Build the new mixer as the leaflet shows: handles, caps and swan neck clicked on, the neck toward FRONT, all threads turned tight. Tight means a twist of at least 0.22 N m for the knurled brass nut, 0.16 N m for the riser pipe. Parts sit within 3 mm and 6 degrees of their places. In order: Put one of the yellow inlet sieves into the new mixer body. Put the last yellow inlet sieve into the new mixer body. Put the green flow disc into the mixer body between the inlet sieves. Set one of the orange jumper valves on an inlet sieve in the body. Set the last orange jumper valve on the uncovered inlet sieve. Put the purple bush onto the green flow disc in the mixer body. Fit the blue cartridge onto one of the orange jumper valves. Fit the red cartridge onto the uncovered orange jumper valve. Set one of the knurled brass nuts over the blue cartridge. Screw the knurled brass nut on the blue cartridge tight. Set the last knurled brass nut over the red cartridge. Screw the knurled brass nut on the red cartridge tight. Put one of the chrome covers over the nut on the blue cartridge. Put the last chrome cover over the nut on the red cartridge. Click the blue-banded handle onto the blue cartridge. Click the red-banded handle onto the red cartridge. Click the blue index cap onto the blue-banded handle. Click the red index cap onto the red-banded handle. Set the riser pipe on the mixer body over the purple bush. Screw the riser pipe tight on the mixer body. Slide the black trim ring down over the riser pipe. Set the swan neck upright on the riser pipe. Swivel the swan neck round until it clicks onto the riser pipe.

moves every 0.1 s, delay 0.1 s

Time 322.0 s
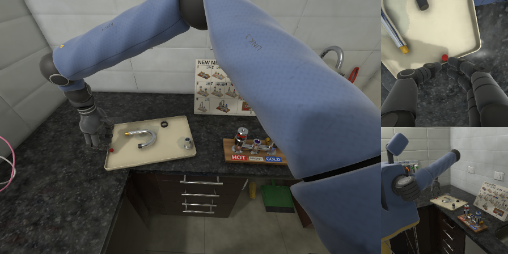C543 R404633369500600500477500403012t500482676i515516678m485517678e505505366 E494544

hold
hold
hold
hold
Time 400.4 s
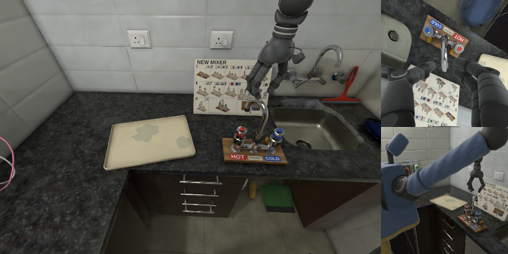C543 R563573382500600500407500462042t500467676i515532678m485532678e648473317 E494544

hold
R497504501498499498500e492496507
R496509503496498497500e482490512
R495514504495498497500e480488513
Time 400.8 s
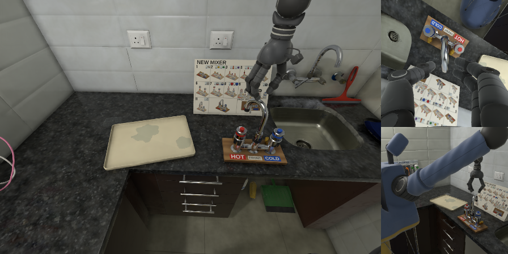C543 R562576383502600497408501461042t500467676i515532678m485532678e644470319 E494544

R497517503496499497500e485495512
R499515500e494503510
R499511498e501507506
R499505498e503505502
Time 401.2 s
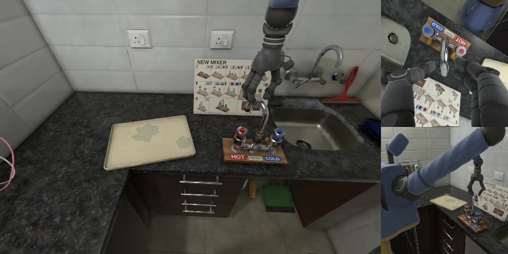C543 R562583384505600493408502460042t500467676i515532678m485532678e640469323 E494544

hold
hold
Rt500503500i500496500m500495499
Rt500504500i500495500
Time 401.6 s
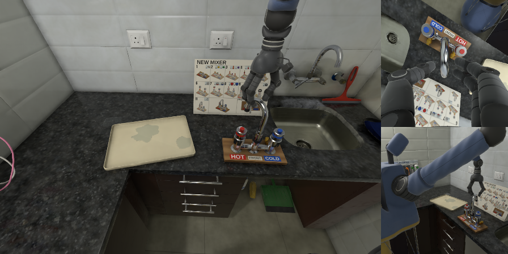C543 R562583384505600493408502460041t500467676i515532678m485531678e640469323 E494544

Rt500504500m500494500
Rt500504500i500495500m500496500
Rt500504500i500495500m500496500
Rt500504500m500495500
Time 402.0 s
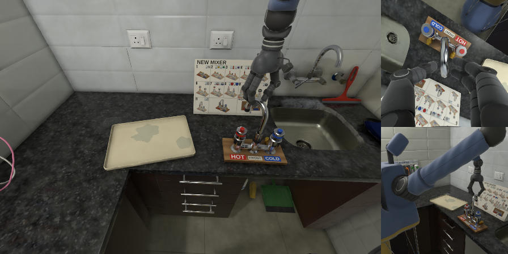C543 R562583384505600493408502460031t500472676i515526678m485525678e640469323 E494544

Rt500504500i500495500
Rt500504500i500495500m500496500
Rt500504500m500495500
Rt500504500i500495500m500495500
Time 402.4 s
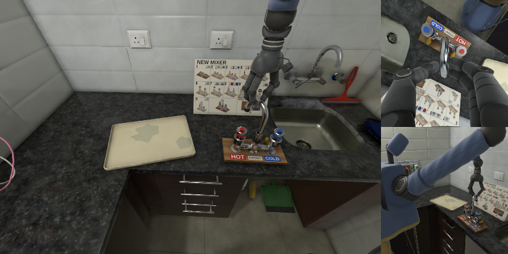C543 R562583384505600493408502460021t500477676i515521678m485521678e640469323 E494544

Rt500504500i500495500m500495500
Rt500499500m500499500
Rt500505498i500496498m500496498
Rt500519492i500487494m500486494
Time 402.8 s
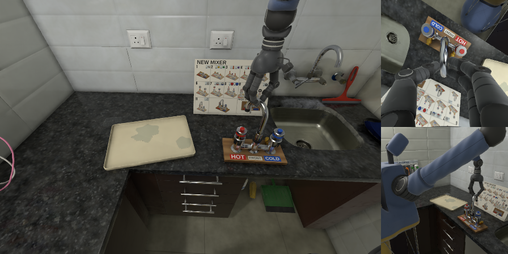C543 R562583384505600493408502460016t500478676i515517678m485517678e640469323 E494544

Rt500531484i500478489m500477489
Rt500534482i500475488m500474488
Ri500474488
Rt500531483
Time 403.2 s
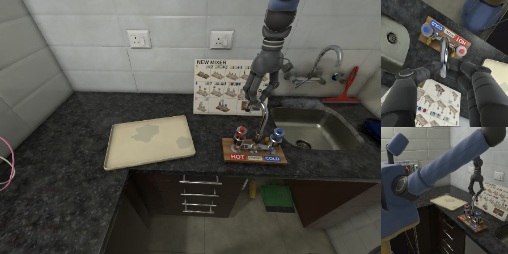C543 R562583384505600493408502460011t500482675i515516677m485515677e640469323 E494544

hold
hold
R498498496501494500500
R496497493502487501500
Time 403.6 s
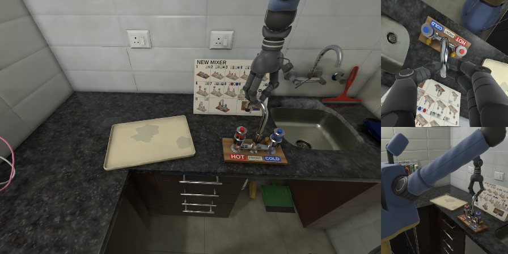C543 R562583383505600494410502457011t500482675i515516677m485515677e640469323 E494544

R494497490502481502500
R492497488502475502500e505499493
R491497487502470502500e505497492
R492497486502467502500e507499491
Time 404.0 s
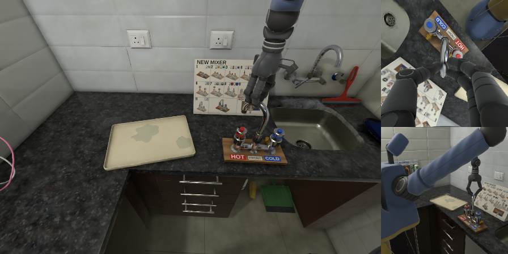C543 R559582380503600497426500432011t500482675i515516677m485515677e642469320 E494544

R495497485502466502500e510502490
R496497485501466502500e511503490
R497497486500466501500e508502492
R497498486500466500500e505500494
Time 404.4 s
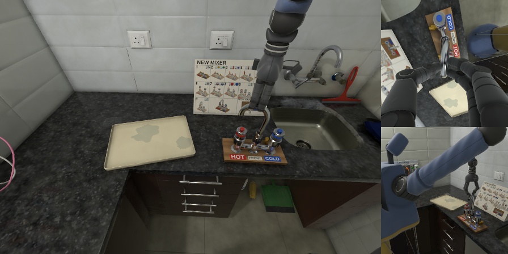C543 R558582374500600500469500405011t500482675i515516677m485515677e645469316 E494544

R497499486500466500500e504499494
R498499485500466500500e505500493
R501499485501466499500e507501492
R503498486501466499500e512511496
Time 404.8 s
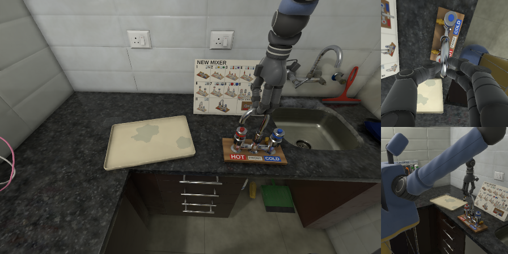C543 R557582368500600500520500402011t500482675i515516677m485515677e647468313 E494544

R505498487500466500500e517519498
R506499488500466500500
R507499489500466500500
R508499489501466499500e511506489
